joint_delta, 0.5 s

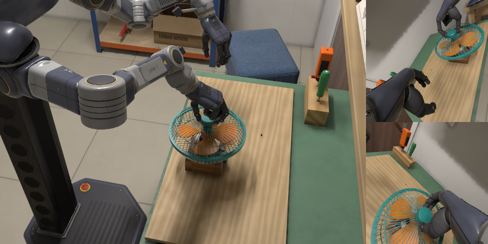R joints 21 101 -106 99 60 -60 81, 513 -16 203, 0 1 -100, 98 17 0, 35, tips 14 21 124, 23 71 125, 6 71 124, -11 42 56, -22 42 51. L joints 64 52 -58 103 64 -88 -16, 481 259 216, 0 0 -100, -81 58 0, 48, tips 15 -15 124, 23 -78 126, 6 -78 126, -10 -40 66, -21 -40 59. Torso joints 621. Base. Camera 642 -917 1052, -16 70 -69, 98 22 0

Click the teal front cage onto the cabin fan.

R504501504507499495501485t505539485i498479494m499482493r500500500l500500500 L503499500506501498501500t500500500i500499500m500500500r500500500l500500500 B500500500
